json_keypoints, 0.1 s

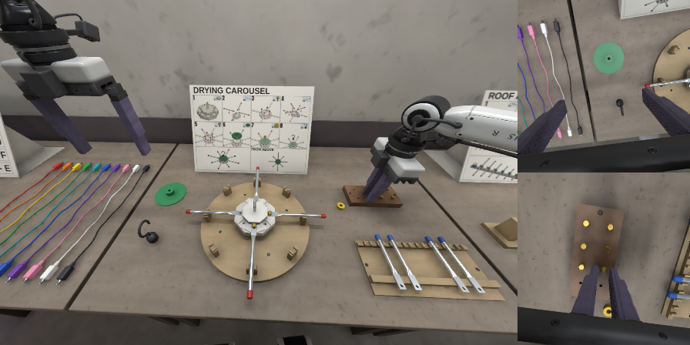R 463 -369 817, 0 0 -100, -99 12 0, 18. L 492 289 1008, 0 0 -100, -11 -99 0, 128. Base. Camera 153 -6 1228, 73 -6 -68, -8 -100 0
{"right": {"points": [462.9, -369.3, 937.1, 482.0, -371.7, 817.1, 443.8, -367.3, 817.1]}, "left": {"points": [492.2, 289.2, 1127.9, 483.6, 215.7, 1008.0, 500.3, 362.7, 1007.9]}, "base": [0.0, 0.0, 0.000]}

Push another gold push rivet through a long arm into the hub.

{"right": {"points": [462.7, -369.2, 937.0, 473.0, -370.7, 817.0, 452.7, -368.3, 817.0]}}
